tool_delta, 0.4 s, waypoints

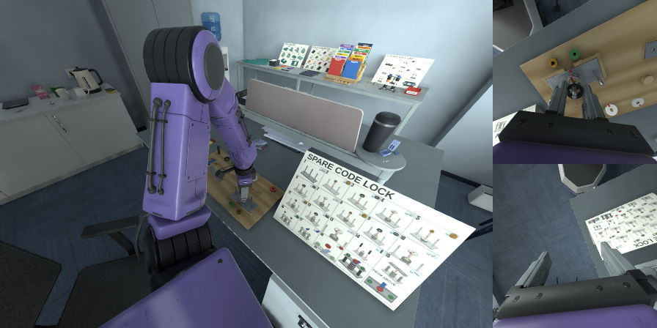R 433 166 9, 0 100 0, -56 0 83, 94. L -12 552 445, 0 100 0, -18 0 98, 30. Base. Head 56 42. Camera 627, 0 67 74, 100 0 0

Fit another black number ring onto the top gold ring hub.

R500500500 L500499515500500500470 B500500500
